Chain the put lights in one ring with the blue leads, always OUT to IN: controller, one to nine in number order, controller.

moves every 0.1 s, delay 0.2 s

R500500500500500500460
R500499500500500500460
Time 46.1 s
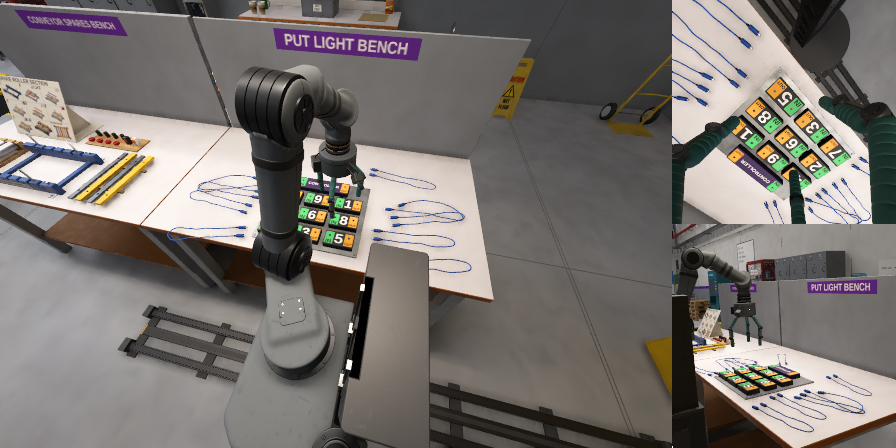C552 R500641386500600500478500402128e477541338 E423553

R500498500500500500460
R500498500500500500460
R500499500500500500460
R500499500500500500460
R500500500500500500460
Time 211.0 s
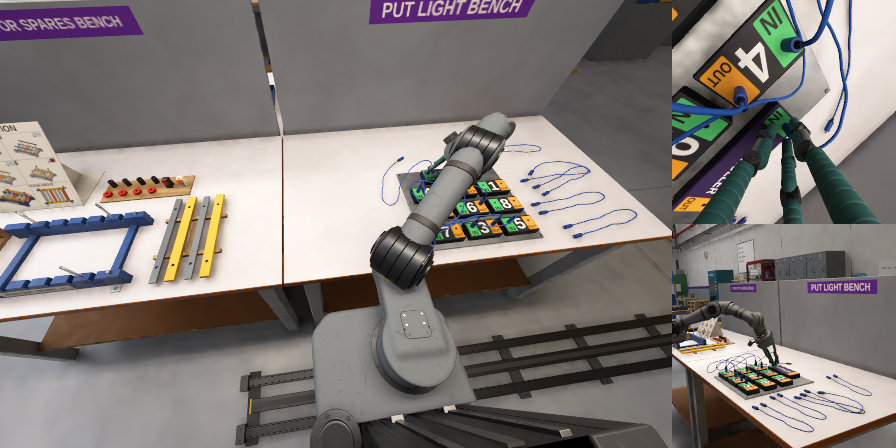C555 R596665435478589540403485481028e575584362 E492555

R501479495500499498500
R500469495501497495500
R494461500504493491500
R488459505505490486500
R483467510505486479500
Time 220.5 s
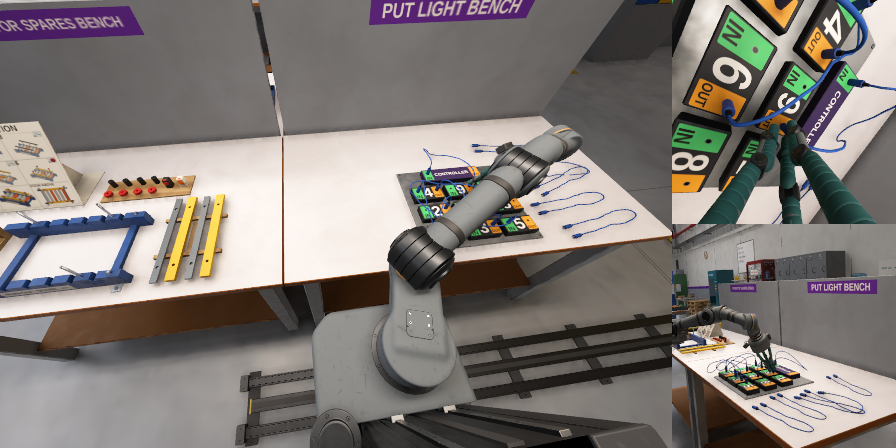C555 R632663417483589542403478507016e597591352 E492555

R499516500
hold
hold
R499506500497500500513e499505503
R499502500
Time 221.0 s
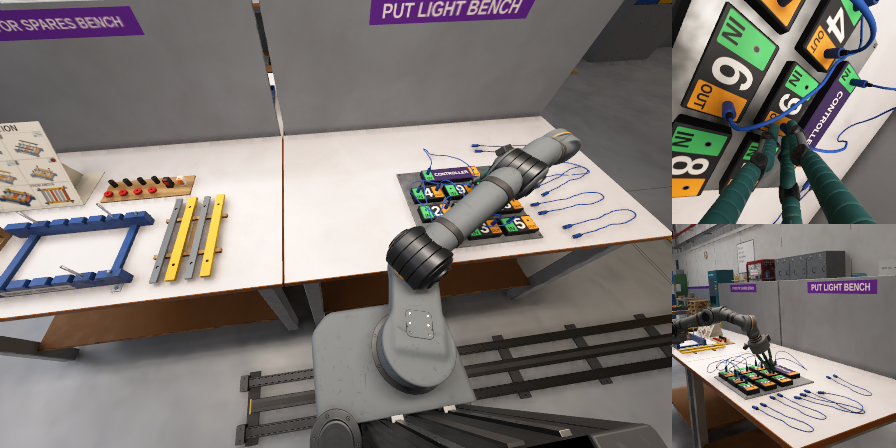C555 R633664417483589543403478508016e597591353 E492555

R499501500
R500497500
R502494497500500500500
R502490496
R501480494499499501500
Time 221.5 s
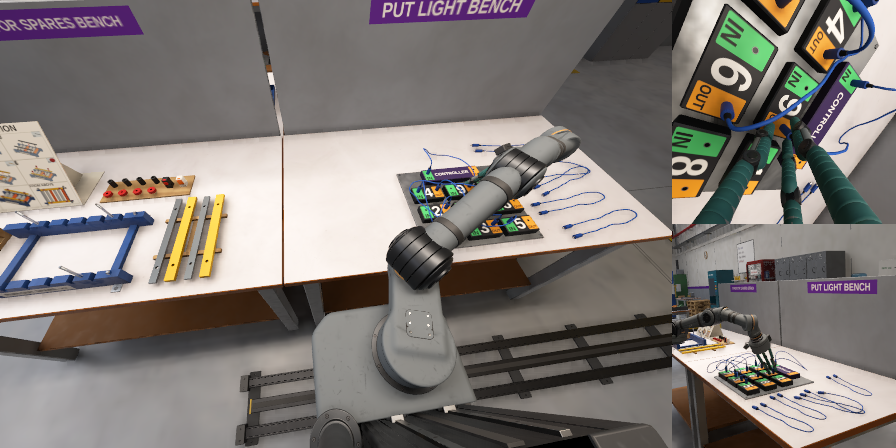C555 R632664417483590540403478508029e597591352 E492555

R500469490498498502500
R497461485497496505500
R492460480495494508500
R484468471493491511500
R477479462491488515500
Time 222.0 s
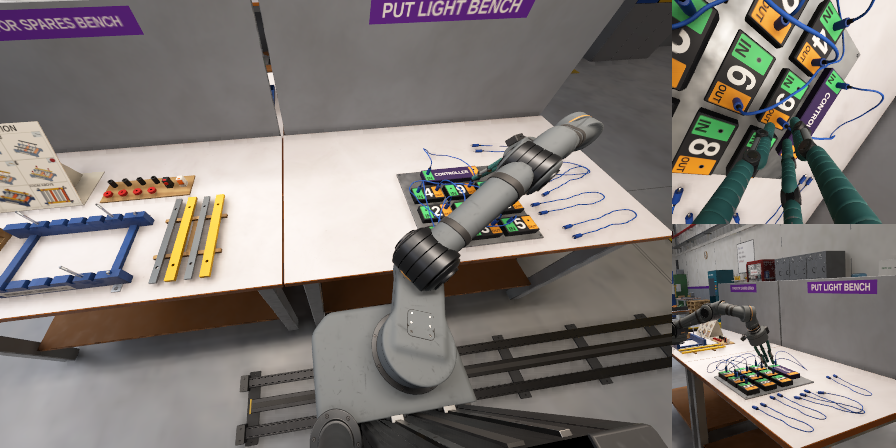C555 R632649411477590537404473505029e602582349 E492555

R472489454489486518500
R470496450488485519500
R468500448488485520500
R466500448488485520500
R466500447488485521500
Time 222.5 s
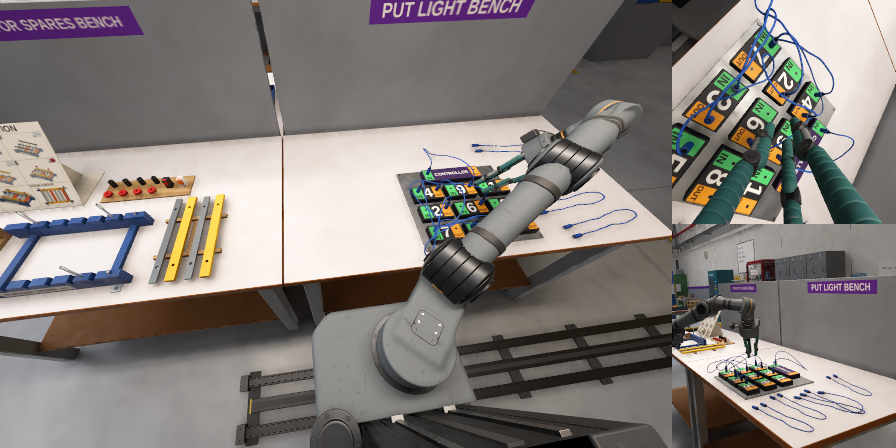C555 R618641389447584512415448491029e612580343 E492555

R467498448489485521500
R470496452490486519500
R473493459491488517500
R480493470493491513500
R487495481495494508500
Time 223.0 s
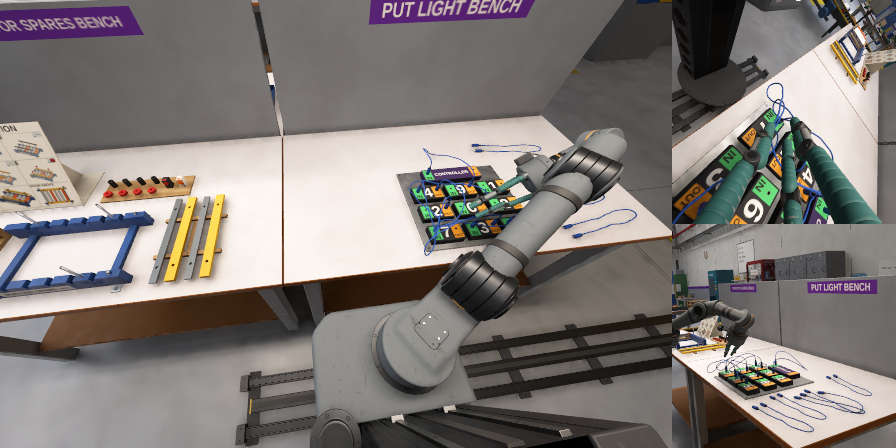C555 R602639362422560481442420485029e616581339 E492555

R493498491
R497500497499499502500
hold
hold
hold
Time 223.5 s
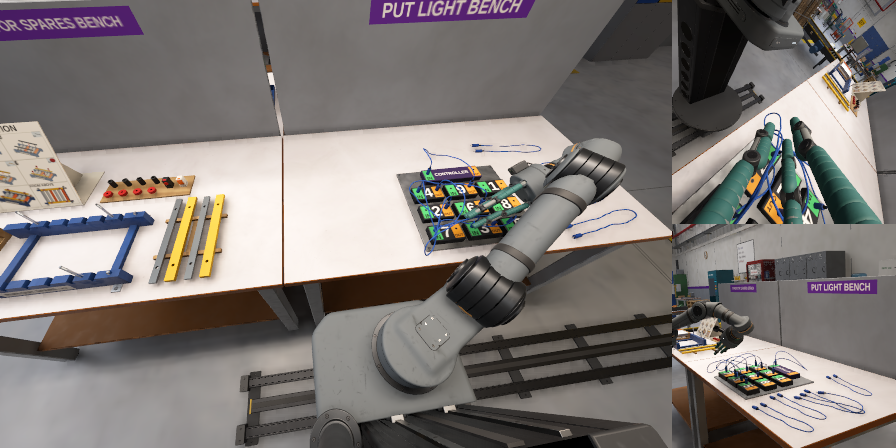C555 R598637355418551472451414486029e617581339 E492555

B500499500
B499496500
R500500500 B499489500
B500481500
B500473500
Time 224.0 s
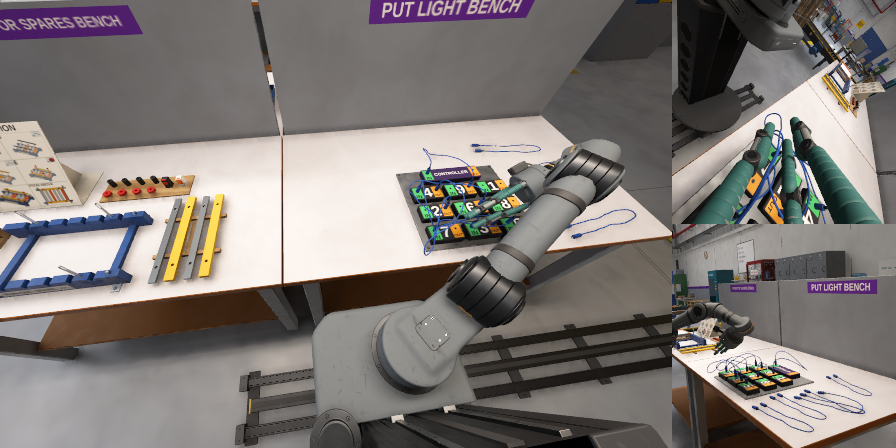C555 R598637355418551472451414486029e617581339 E492555

B500466500
B500459500
B499452500
B499447500
B500442500
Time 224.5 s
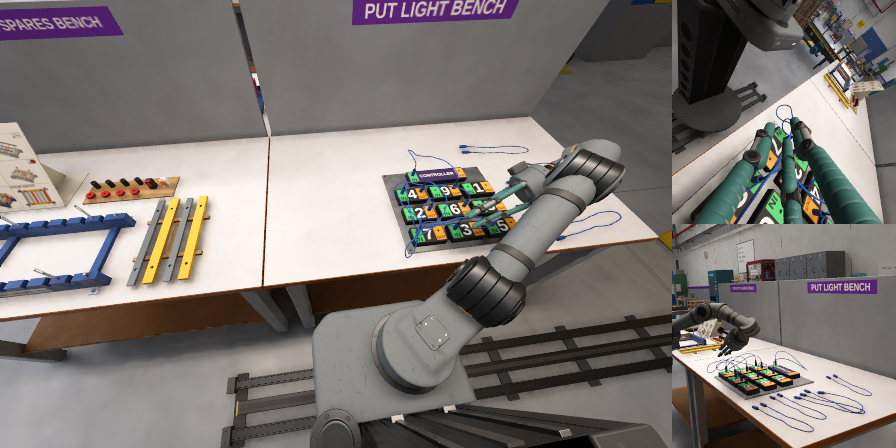C555 R598637355418551472451414486029e617581339 E492555

B500438500
B499434500
B499432500
B500430500
B499429500
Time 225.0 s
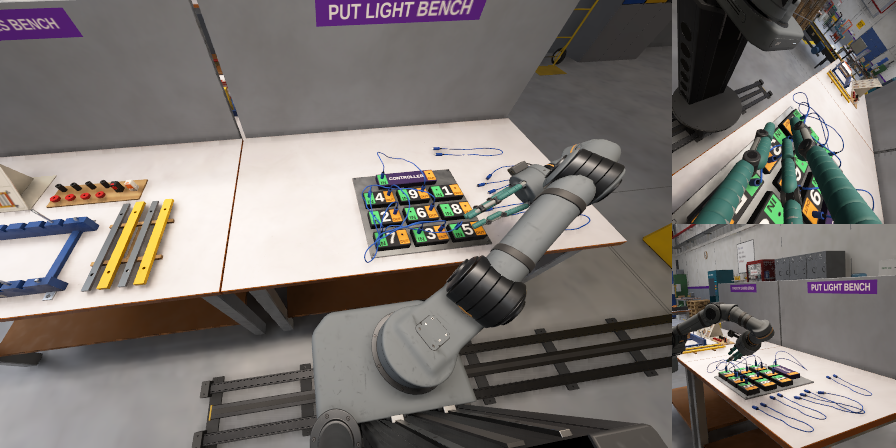C555 R598637355418551472451414486029e616581339 E492555

B499429500
B500431500
B499432500
B499434500
B500438500
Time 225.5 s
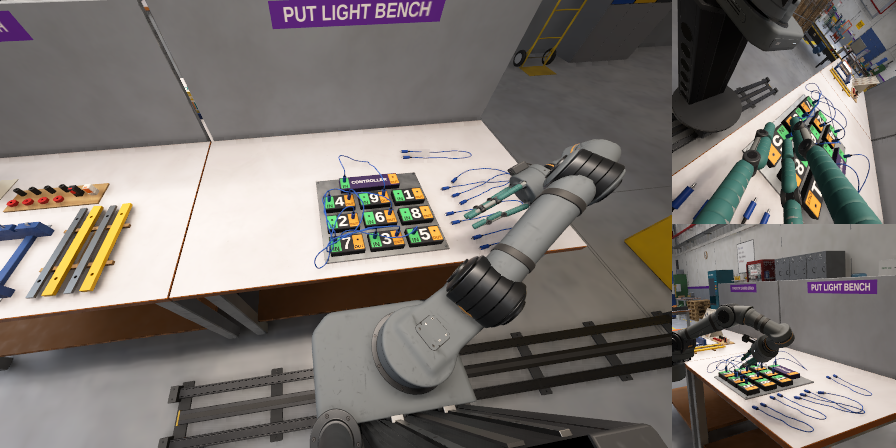C555 R598637355418550472451414486029e617581338 E492555

B500443500
B499448500
B499453500
B500459500
B500466500
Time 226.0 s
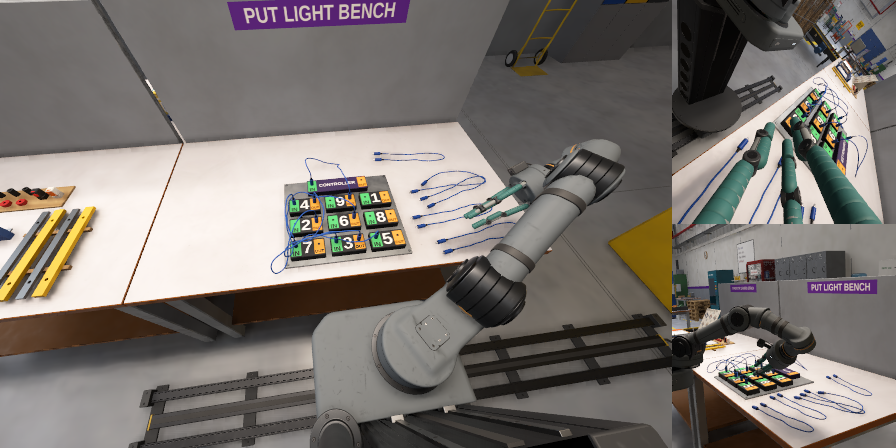C555 R597637355418550472452414486029e616581339 E492555

B500474500
B500481500
B499489500
hold
hold
